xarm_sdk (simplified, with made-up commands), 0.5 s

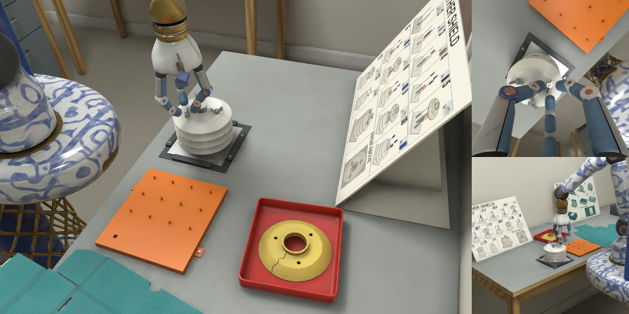R 380 117 116, 0 0 -100, -100 -7 0, 21, tips 0 -19 147, 16 9 147, -17 9 147. Base. Camera 729 -473 614, -28 67 -69, 94 34 -6
arm.set_servo_cartesian([379.7, 117.2, 116.2, -179.8, -0.2, -85.8])
arm.set_gripper_position(128)
arm.move_thumb(0.0, -18.6, 146.8)
arm.move_index(16.0, 9.4, 146.8)
arm.move_middle(-16.6, 9.0, 146.7)
base.move(0.0, 0.0, 0.0)

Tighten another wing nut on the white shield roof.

arm.set_servo_cartesian([379.9, 117.5, 104.4, -179.8, -0.2, -80.3])
arm.set_gripper_position(36)
arm.move_thumb(0.0, -9.7, 146.9)
arm.move_index(8.8, 5.0, 147.0)
arm.move_middle(-9.4, 5.3, 146.8)
base.move(0.1, -0.1, 0.0)
